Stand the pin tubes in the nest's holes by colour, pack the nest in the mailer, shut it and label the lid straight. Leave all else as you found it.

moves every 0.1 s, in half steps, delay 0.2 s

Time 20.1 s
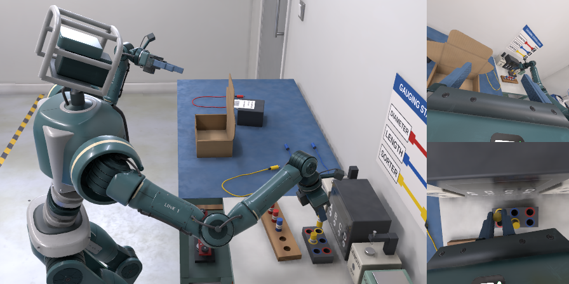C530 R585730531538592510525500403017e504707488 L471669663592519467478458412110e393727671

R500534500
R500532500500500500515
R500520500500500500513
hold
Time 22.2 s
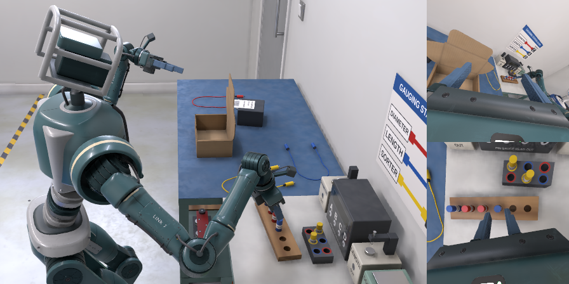C530 R551729533537592515538500407030e493711469 L471669663592519467477458412110e393727671

hold
R505518503
R513536507
R518548506
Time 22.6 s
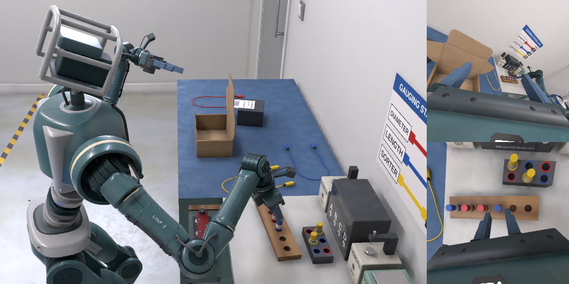C530 R551729533537592516538500408030e493711469 L471669663592519467478458412110e393727671

R518542506
R511526504
hold
hold
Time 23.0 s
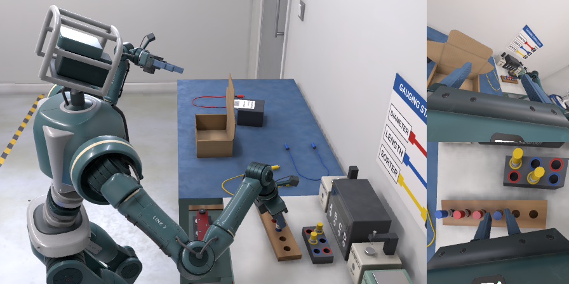C530 R555738535537592515538500408030e492714470 L471669663592519467478458412110e393727671

R500500500500500500471
hold
hold
hold
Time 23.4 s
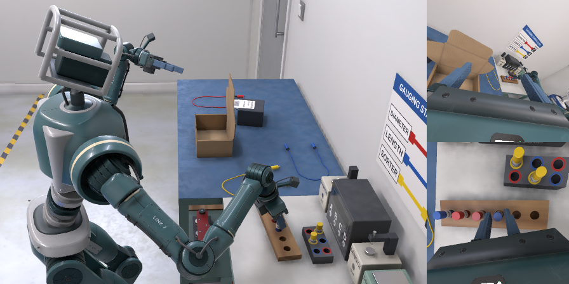C530 R555738535537592515538500408019e492714470 L471669663592519467478458412110e393727671

hold
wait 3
R500460500
R503422497
R521412491500504500500
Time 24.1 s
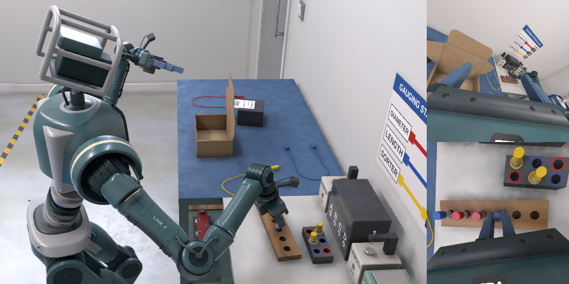C530 R555738535537592515538500408017e493713470 L471669663592519467478458412110e393727671

R545430482498506501500
R568450473498508501500
R580468466499510498500
R582482455499512498500
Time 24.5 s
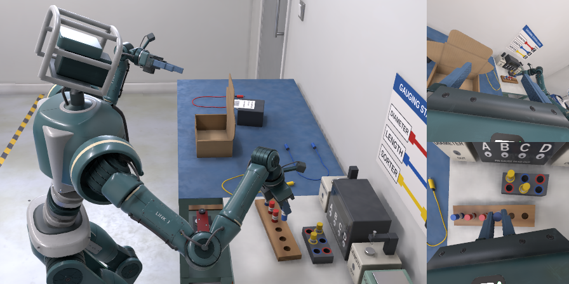C530 R559723533537592514536500407017e498708473 L471669663592519467478458412110e393727671

R580494449500512497500
R566520452502512499500
R548542461499508498500
R525534477499504498500
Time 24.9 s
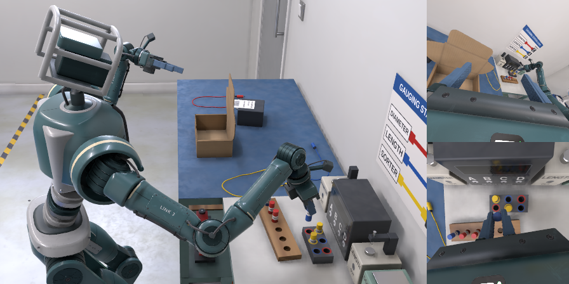C530 R576718524538592511529500404017e502702478 L471669663592519467478458412110e393727671

R509514492
hold
R500502500
hold
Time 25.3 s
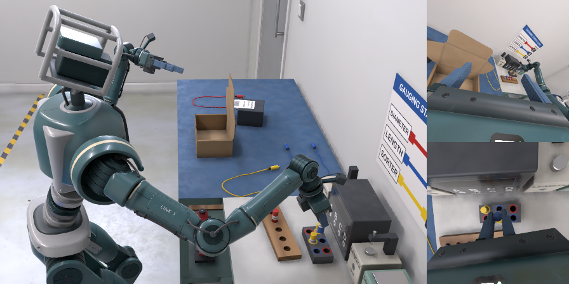C530 R583724519538592510525500403017e502702478 L471669663592519467478458412110e393727671

hold
hold
R511514501
R521530504
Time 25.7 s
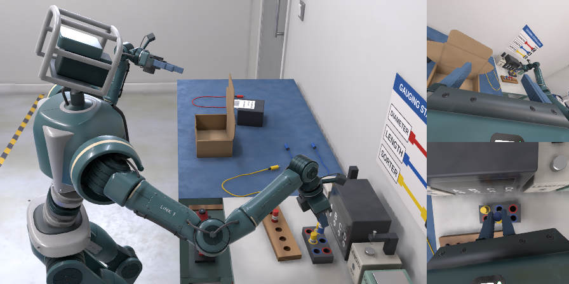C530 R583724519539592510525500403017e502702478 L471669663592519467478458412110e393727671

R517540505
R505540503
R500538500e491520502
R499534498e493520503
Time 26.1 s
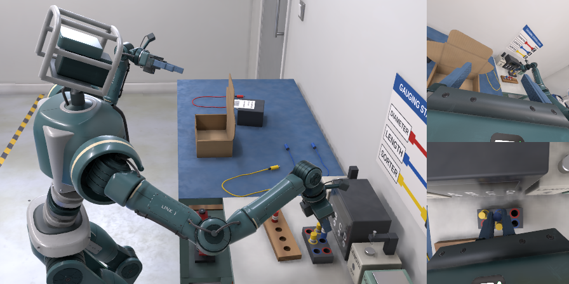C530 R586730520538592510525500403017e503703480 L471669663592519467478458412110e393727671

R500534500e493516501
R500530500500500500515
R500520500500500500513
R500506500
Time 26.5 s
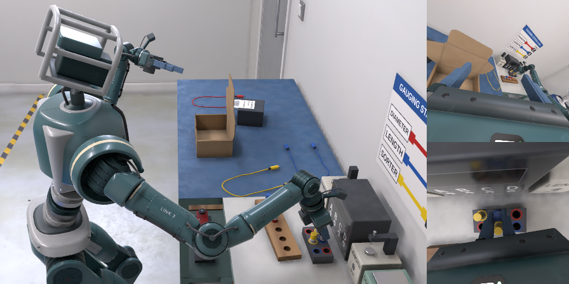C530 R586737520539592510525500403017e501707480 L471669663592519467478458412110e393727671

hold
hold
hold
R491456502
R479416509500498500500
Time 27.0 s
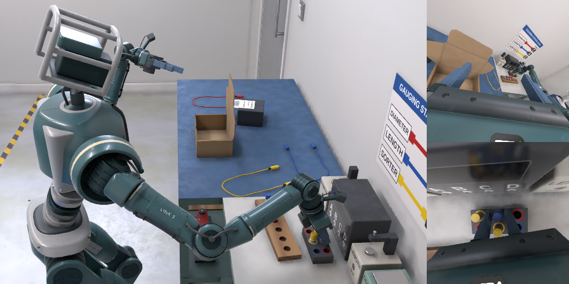C530 R586739520539592510525500403030e501708480 L471669663592519467478458412110e393727671

R455416531500492500500
R433450554500488500500
R417472566500484500500
R410480567500484500500
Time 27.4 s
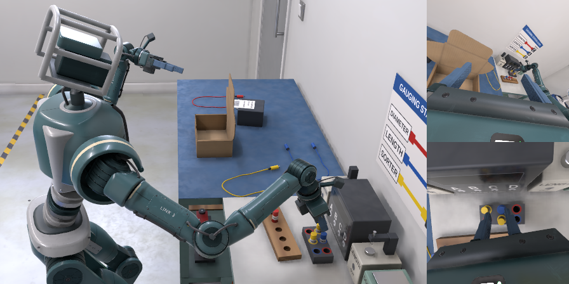C530 R581726522539592511527500404030e501705478 L471669663592519467478458412110e393727671

R404490562500484503500e490520498
R406502555500484503500e489524499
R420528547501484502500e482530497
R442550536501488502500
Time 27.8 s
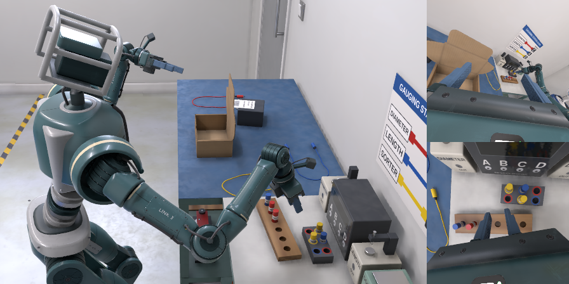C530 R563722536538591515538499407030e500707477 L471669663592519467478458412110e393727671

R468542521
R489518509
hold
hold
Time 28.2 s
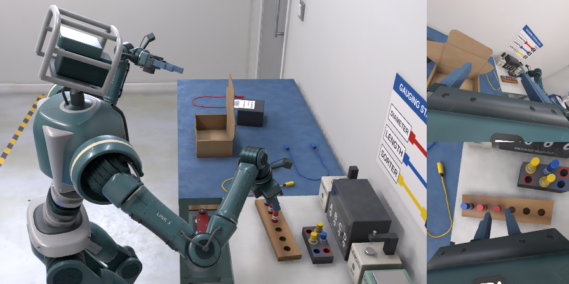C530 R550729543536592518545500411030e496713476 L471669663592519467478458412110e393727671

hold
R505518503500498500500
R513536507
R516548507
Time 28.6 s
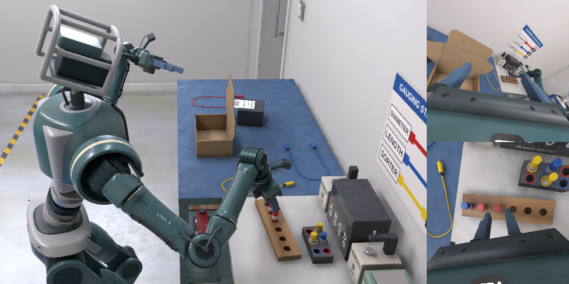C530 R550729543536592518545500411030e496713476 L471669663592519467478458412110e393727671

R515542509
R509526505500498500500
hold
hold
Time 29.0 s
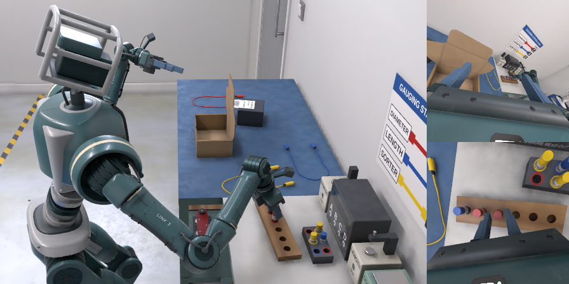C530 R553738545535592518546500411030e495715477 L471669663592519467478458412110e393727671

R500500500500500500471
R500500500
hold
hold
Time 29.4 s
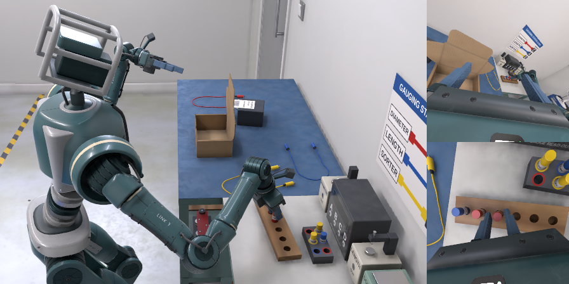C530 R553738545535592519547500412023e495716477 L471669663592519467478458412110e393727671

hold
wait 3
R500458500502502499500
R505418496
R522410480500506500500
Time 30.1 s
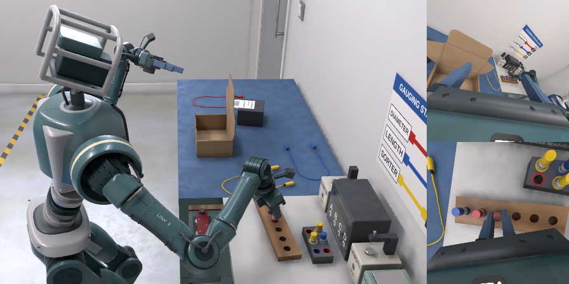C530 R553738545535592518547500412016e495715477 L471669663592519467478458412110e393727671

R543434458500510500500
R561458438500512500500
R569474429500514500500
R571482422500514500500
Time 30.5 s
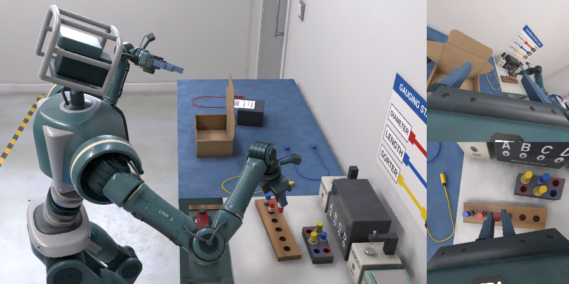C530 R558723541536592517543500410016e499709478 L471669663592519467478458412110e393727671

R569488419499514498500
R563494416499514498500e501484489
R558500415499514498500e500488490
R548522426500514500500
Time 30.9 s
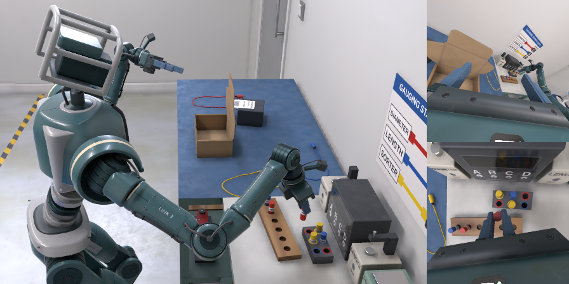C530 R572718525537592514534500406016e501703475 L471669663592519467478458412110e393727671

R538540441499510498500
R521536468499506498500
hold
R500500500
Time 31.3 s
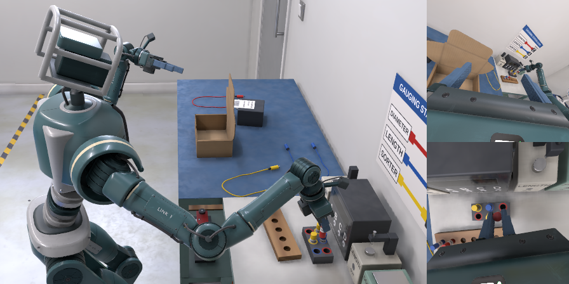C530 R583723509539592510525500403016e500702473 L471669663592519467478458412110e393727671

hold
hold
R511514504
R521528507
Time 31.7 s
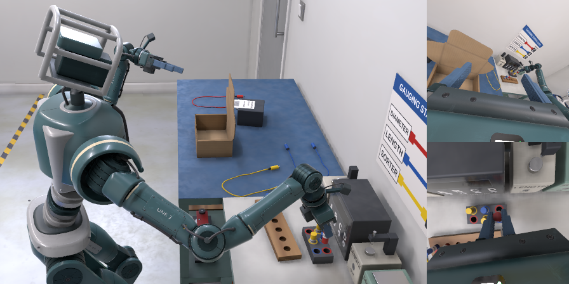C530 R584724509539591510525500403016e500702473 L471669663592519467478458412110e393727671

R517536505
R507538502
R500538500
R498534501
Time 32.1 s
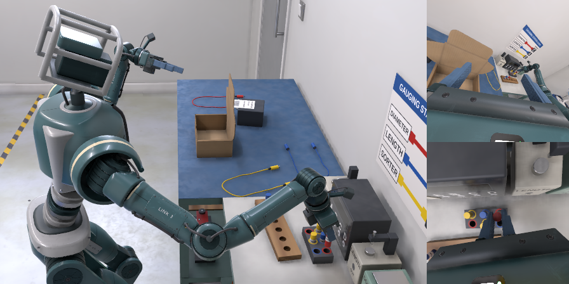C530 R587730509539592510524500403016e500704475 L471669663592519467478458412110e393727671

R497532500
R500530500500500500514
R500520500500500500513
hold
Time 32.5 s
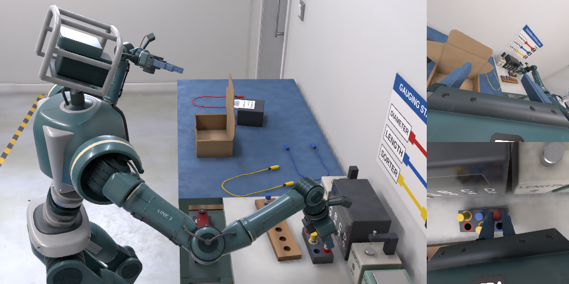C530 R586737510539591510524500403016e499707474 L471669663592519467478458412110e393727671

hold
hold
hold
R491456505500498500500
R480416513500496500500
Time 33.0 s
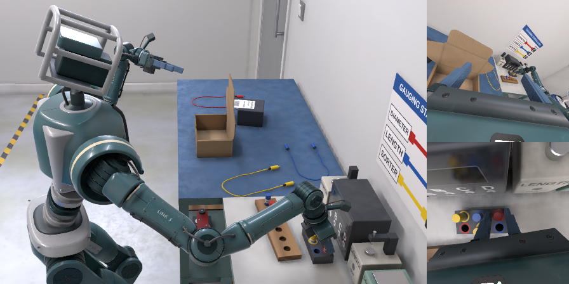C530 R587739510539591510524500403029e499707474 L471669663592519467478458412110e393727671

R460418543500492500500
R442454575501486502500e502506509
R433478592501482502500
R430484595500482500500
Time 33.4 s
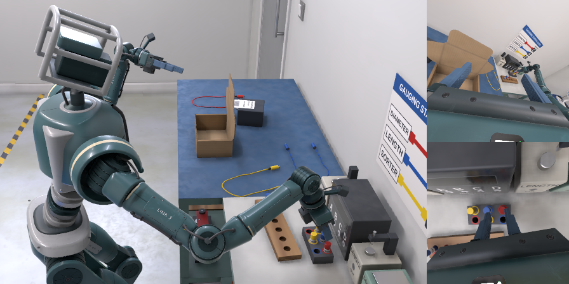C530 R582726513539591511527500404029e499704473 L471669663592519467478458412110e393727671

R426488593500482500500
R423492590500480503500
R419498588500480503500
R420504582501482502500
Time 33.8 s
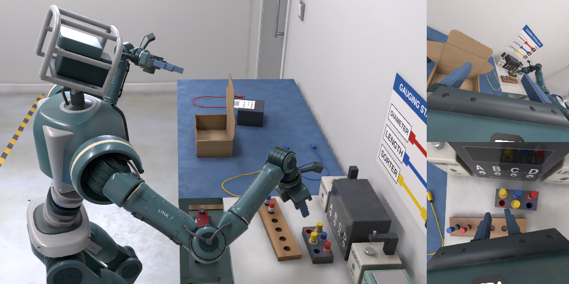C530 R565722535537591516541500409029e500707477 L471669663592519467478458412110e393727671

R431530571501484502500
R453548556500488500500
R475540533
R492516512
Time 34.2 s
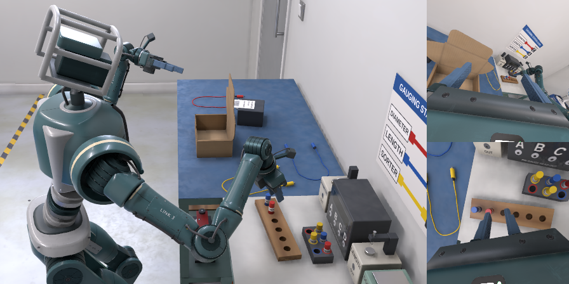C530 R551724549535591521551500414029e500711481 L471669663592519467478458412110e393727671

R498502501501500502500
hold
hold
R508518504
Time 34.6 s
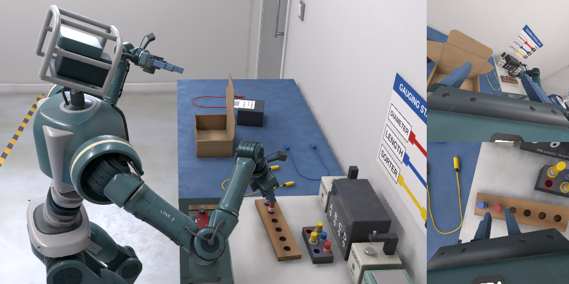C530 R548729553534592521553500415029e499713482 L471669663592519467478458412110e393727671

R513536507e493518508
R516546510
R516540510
R511526507
